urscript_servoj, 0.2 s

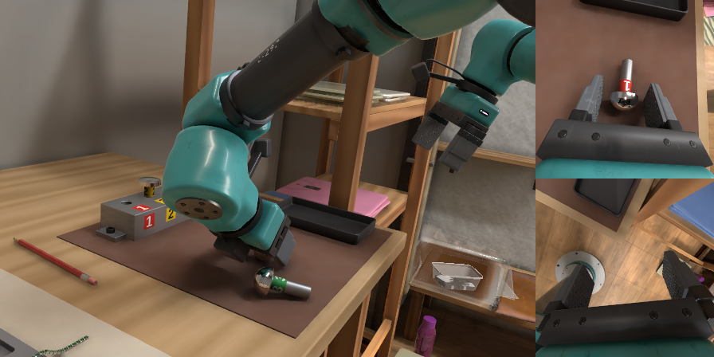R joints -7 17 130 -48 19 -169, 547 -237 153, 37 13 -92, 58 -81 11, 94. L joints -6 58 72 36 57 70, 715 44 24, -5 -76 -65, -100 7 0, 56. Camera 457 582 281, 43 -87 -26, -88 -47 11
servoj([-0.1251, 0.2943, 2.2677, -0.8363, 0.3270, -2.9580]) # right
rq_move(0) # right
servoj([-0.1061, 1.0045, 1.2503, 0.6333, 0.9910, 1.2298]) # left
rq_move(104) # left

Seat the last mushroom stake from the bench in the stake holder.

rq_move(213) # left
